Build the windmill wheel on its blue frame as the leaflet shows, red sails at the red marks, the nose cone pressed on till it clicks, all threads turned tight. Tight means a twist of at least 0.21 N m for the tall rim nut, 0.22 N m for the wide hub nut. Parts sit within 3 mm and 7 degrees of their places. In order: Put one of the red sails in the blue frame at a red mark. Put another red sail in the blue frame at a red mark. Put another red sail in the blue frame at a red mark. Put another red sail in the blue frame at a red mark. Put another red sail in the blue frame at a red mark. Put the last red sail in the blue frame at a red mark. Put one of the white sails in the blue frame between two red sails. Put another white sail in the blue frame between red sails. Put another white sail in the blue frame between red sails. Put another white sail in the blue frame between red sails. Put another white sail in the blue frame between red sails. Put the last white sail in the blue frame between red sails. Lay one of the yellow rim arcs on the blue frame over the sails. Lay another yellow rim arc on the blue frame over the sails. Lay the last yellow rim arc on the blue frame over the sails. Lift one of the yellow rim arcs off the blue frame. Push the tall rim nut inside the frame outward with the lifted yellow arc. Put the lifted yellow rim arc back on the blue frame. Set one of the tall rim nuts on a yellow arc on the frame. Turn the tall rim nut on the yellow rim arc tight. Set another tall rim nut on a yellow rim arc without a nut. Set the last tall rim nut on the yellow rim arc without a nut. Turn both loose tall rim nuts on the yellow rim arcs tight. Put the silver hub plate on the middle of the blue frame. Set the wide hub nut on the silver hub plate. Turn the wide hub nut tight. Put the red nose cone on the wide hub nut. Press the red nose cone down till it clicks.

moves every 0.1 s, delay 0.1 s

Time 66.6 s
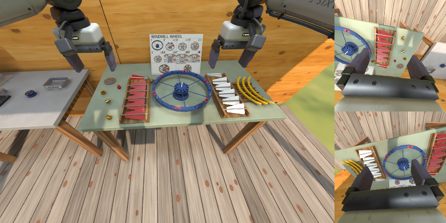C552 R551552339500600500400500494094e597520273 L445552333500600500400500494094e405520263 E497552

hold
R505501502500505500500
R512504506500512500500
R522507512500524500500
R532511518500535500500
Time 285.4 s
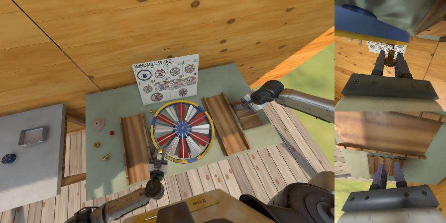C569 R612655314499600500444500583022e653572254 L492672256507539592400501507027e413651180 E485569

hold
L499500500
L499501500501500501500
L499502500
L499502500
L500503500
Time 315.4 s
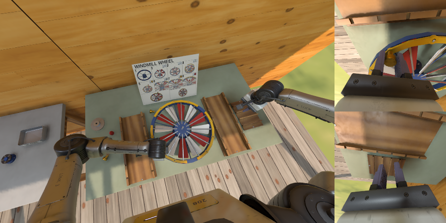C569 R612655314499600500444500583022e653572254 L491676255500600500521500598027e410617256 E485569

L499499500500558500500e508469526
L499499500500558500500
L499499501500558500500
L499499501501559500500
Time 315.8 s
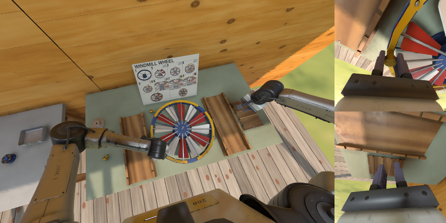C569 R612655314499600500444500583022e653572254 L491676255500600499580501560027e413608263 E485569

L499499501501559500500
L500499501501558500500
L500499501501558500500
L501499501501559500500
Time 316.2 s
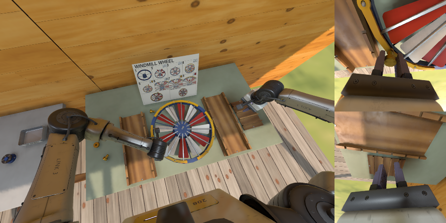C569 R612655314499600500444500583022e653572254 L491676255499600500598501482027e418597271 E485569

L501499501500559500500e516478512
L501499501500551500500e510486507
L501499501500531500500
hold
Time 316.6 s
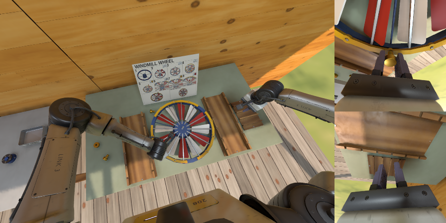C569 R612655314499600500444500583022e653572254 L490676255499600500557501418027e425587277 E485569

hold
L502499500500500499510
L502499500500500499507
hold
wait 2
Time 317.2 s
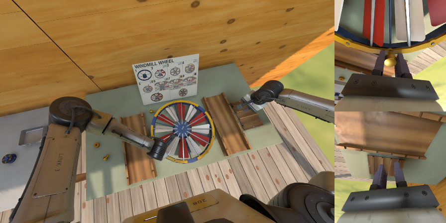C569 R612655314499600500444500583022e653572254 L491676255499600500556500417033e425587277 E485569

hold
L499500500500499500500
L500500500500483500500
L500500500500461500500
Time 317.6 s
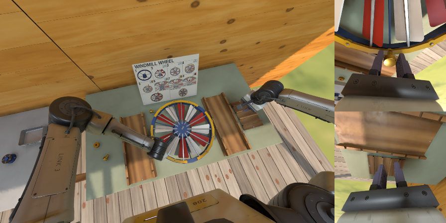C569 R612655314499600500444500583022e653572254 L491676255500600500558500418034e424588276 E485569

L499501500500446501500
L499501500500441501500
L500500500500440500500
L500500500500440500500
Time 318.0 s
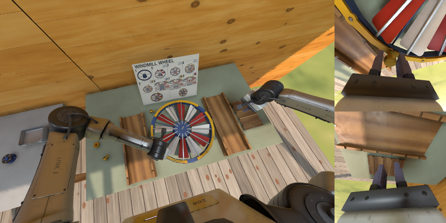C569 R612655314499600500444500583022e653572254 L491676255499600500595501469034e418596271 E485569

L500500500500441501500
L500501500501441501500
L500501500501441500500
L500501500500441500500
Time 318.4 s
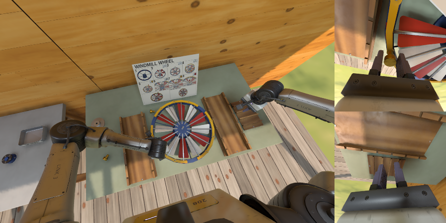C569 R612655314499600500444500583022e653572254 L491676255499600499586501550034e413609263 E485569

L500500500500441500500
L500500500500441500500
L500500500500441500500
L500500500500441501500
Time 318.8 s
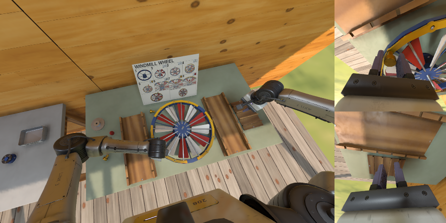C569 R612655314499600500444500583022e653572254 L491676255500600499520501598034e410620253 E485569

L500501500500441501500
L500501500501441500500
L500500500501441500500e504524474
L500500500500441500500
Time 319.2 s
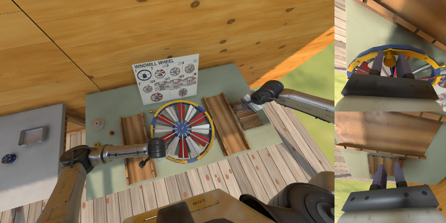C569 R612655314499600500444500583022e653572254 L491676255500600499441500581034e410632242 E485569

L500500500500441500500
L500501500500440500500
L500500499500441501500
L500500500500441501500e516521471
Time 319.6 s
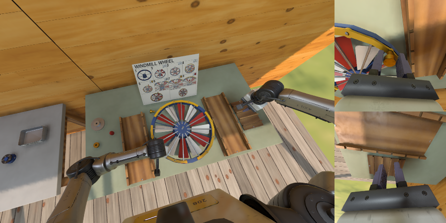C569 R612655314499600500444500583022e653572254 L491676255501600500400501499034e415644227 E485569

L500500500501441501500
L500501500501441500500
L500501499500458500500
L500500500500480500500
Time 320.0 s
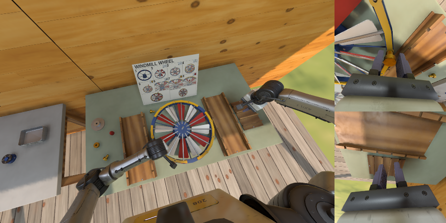C569 R612655314499600500444500583022e653572254 L491676255500600500426500433034e421650217 E485569

hold
hold
L500500499500501500466
hold
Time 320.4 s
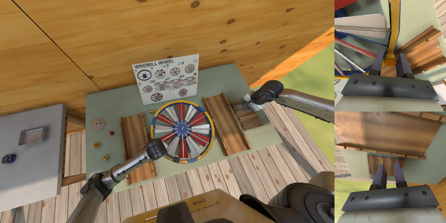C569 R612655314499600500444500583022e653572254 L491676255500600500439500421034e424652214 E485569

L500500500
hold
hold
hold
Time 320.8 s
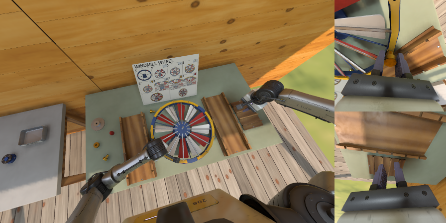C569 R612655314499600500444500583022e653572254 L491676255500600500439500421027e423652214 E485569

hold
L500500499500518500500e491493513
L500500499500542500500
L500500499500559500500
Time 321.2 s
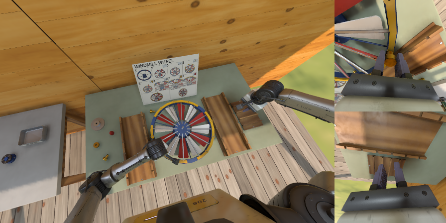C569 R612655314499600500444500583022e653572254 L491676255500600500420500439027e420649219 E485569

L500500499500563500500
L500500499500564500500e481474536
L500500499500564500500
L499500499500564500500
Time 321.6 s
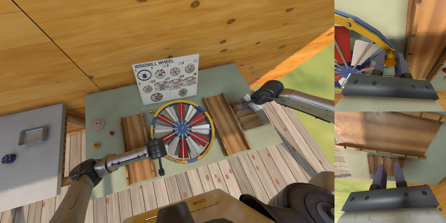C569 R612655314499600500444500583022e653572254 L491676255500600500401500513027e414642229 E485569

L499500499499564500500
L499500499499564500500
L499500499500564500500e495470531
L499500499500564500500
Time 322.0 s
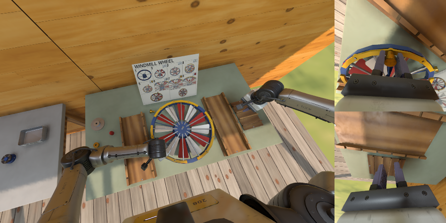C569 R612655314499600500444500583022e653572254 L491676255500600500458500591027e410629245 E485569

L498500499500564500500
L498500500500564500500
L498500500500564501500
L499500500500564501500
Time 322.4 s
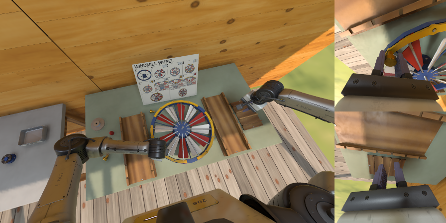C569 R612655314499600500444500583022e653572254 L491676255500600500545500589027e410617256 E485569

L499500501500564500500
L499500501500564500500
L499500501500564500500
L500500501501564500500
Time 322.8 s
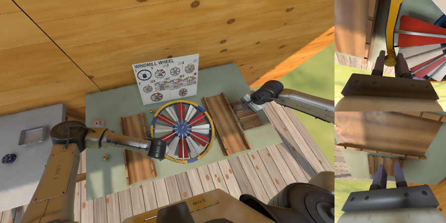C569 R612655314499600500444500583022e653572254 L491676255499600499598501520027e414605266 E485569

L500500501501563500500
L501500501500564500500
L501500501500564500500
L501500501500546500500
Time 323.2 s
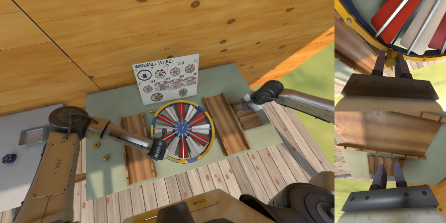C569 R611655314499600500444500583022e653572254 L491676255499600500577501437027e422592274 E485569

L501500501500522499500
hold
hold
L502500500500525499500
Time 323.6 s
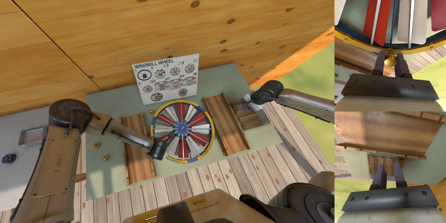C569 R612655314499600500444500583022e653572254 L490676255499600500564501423027e424589276 E485569

L502500500500550499500
L502500500500562499500
L502500500500559499500
L502500500500538500500
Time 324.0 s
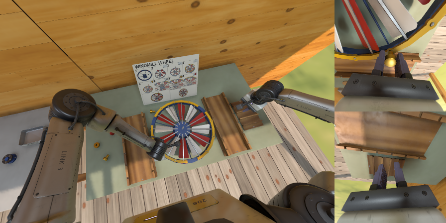C569 R611655314499600500444500583022e653572254 L490676255499600500504500400027e431580280 E485569

L502500499500516500500
hold
hold
L502500499500500499510
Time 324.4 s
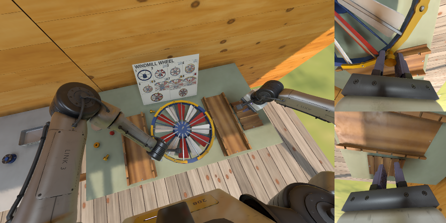C569 R612655314499600500444500583022e653572254 L490676255499600500480500402027e437575282 E485569

L502500499500500499507
hold
hold
L500500500500495500500
L500500500500475500500
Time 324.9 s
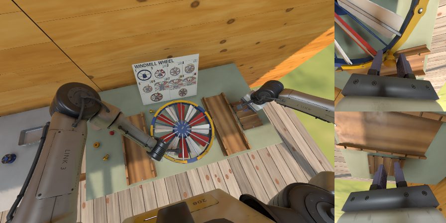C569 R612655314499600500444500583022e653572254 L491676255500600500480500402035e436575282 E485569

L500500500500453500500e471528490
L500500500500440500500e459543482
L499500500500437501500e462547478
L499500500500437501500
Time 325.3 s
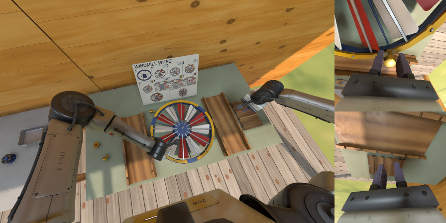C569 R612655314499600500444500583022e653572254 L491676255500600500545500411034e423590275 E485569

L500501500500437500500
L500501500501437500500
L499500500500437500500
L500500500500437500500
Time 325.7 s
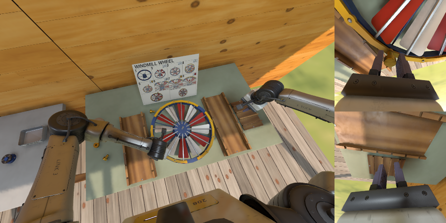C569 R612655314499600500444500583022e653572254 L491676255499600500598501479034e415603267 E485569

L500500500500437501500
L500501500500437501500
L500501500501437500500
L500501500501437500500
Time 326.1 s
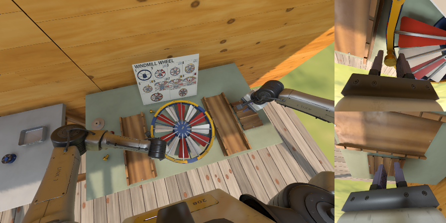C569 R612655314499600500444500583022e653572254 L491676255499600499584501554034e411613260 E485569

L500500500500438500500
L500500500500439500500e499521480
L500500500500439501500
L500500501500439501500
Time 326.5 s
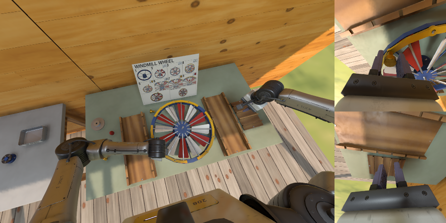C569 R612655314499600500444500583022e653572254 L491676255500600499502501600034e410626248 E485569

L500501500500438500500
L500501499500437500500
L500500499500437500500e507525471
L500500500501437501500
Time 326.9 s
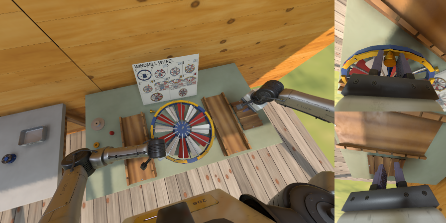C569 R612655314499600500444500583022e653572254 L491676255500600499424501565034e412637236 E485569

L500500501501437501500
L500500500500437500500
L500500499500440500500
L500501499500460500500e511513480
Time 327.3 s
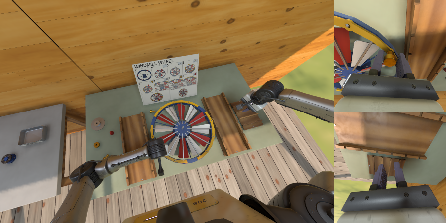C569 R612655314499600500444500583022e653572254 L491676255500600499402500481034e418647222 E485569

L500501500501483500500
hold
hold
L501500500500501500466
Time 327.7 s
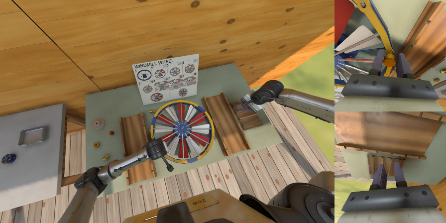C569 R612655314499600500444500583022e653572254 L491676255500600500410500457034e419648220 E485569

hold
hold
hold
hold
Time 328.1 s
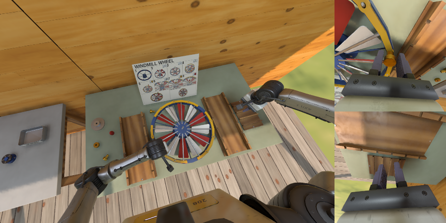C569 R612655314499600500444500583022e653572254 L491676255500600500409500458030e419648221 E485569

L499500499
L499500499500502500500
L499500499500521500500
L499500499500543500500
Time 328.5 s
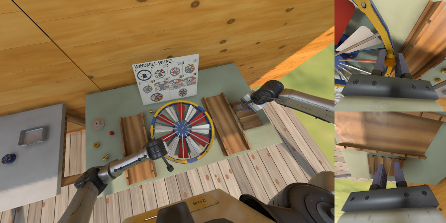C569 R612655314499600500444500583022e653572254 L491676255500600500409500459027e419648221 E485569

L499500499500556500500
L499500499500559500500
L499500499500560500500e487474533
L499500499500560500500
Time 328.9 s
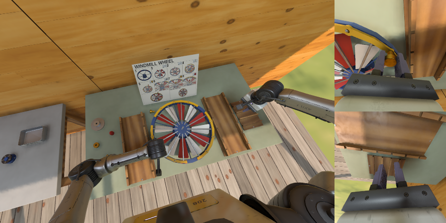C569 R612655314499600500444500583022e653572254 L491676255500600500406500535027e412638234 E485569

L499500499500559501500
L499500499500559501500
L499500499500560501500
L498499499500560501500
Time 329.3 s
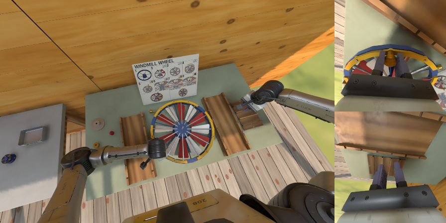C569 R612655314499600500444500583022e653572254 L491676255500600500463500593027e410628245 E485569

L498499500500559500500
L498499500500559500500
L499499500500559500500e504470527
L499499500500560501500
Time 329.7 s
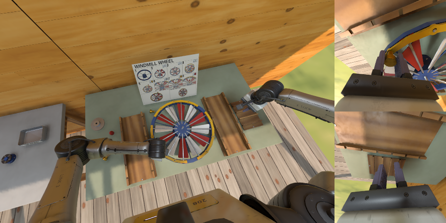C569 R612655314499600500444500583022e653572254 L491676255500600499544501590027e410617256 E485569

L499499501500559500500
L499499501500559500500
L499499501501559500500
L500499501501560500500
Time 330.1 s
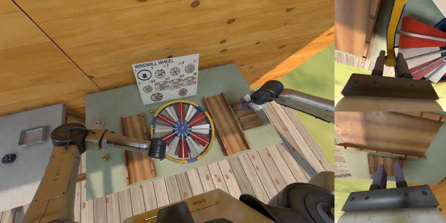C569 R612655314499600500444500583022e653572254 L491676255500600499592501538027e413609263 E485569

L500499501500560500500
L500499501500557500500
L501499501500538500500
L501499501500517500500
